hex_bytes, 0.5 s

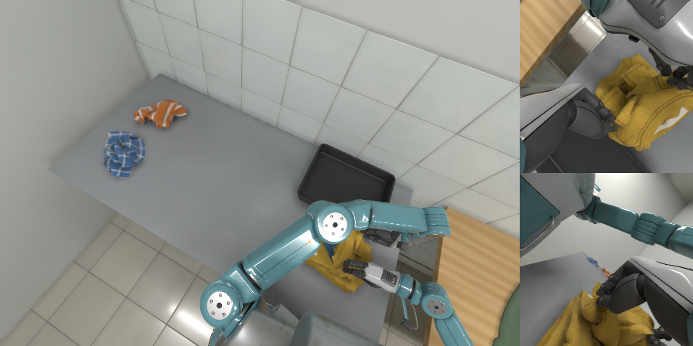R 333 772 86, -49 82 28, -72 -57 40, 0, tips 13 36 124, 21 48 125, 6 51 126. L 412 767 201, -65 66 37, -58 -75 33, 0, tips 15 -38 125, 22 -50 126, 4 -48 124. Base. Camera 1692, 6 88 47, 100 -7 0

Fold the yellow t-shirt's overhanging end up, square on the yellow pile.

8056F48557B27FA803FFF8008008008008008008008008008026DF836794813809FFF800800800800800800800800800800800800
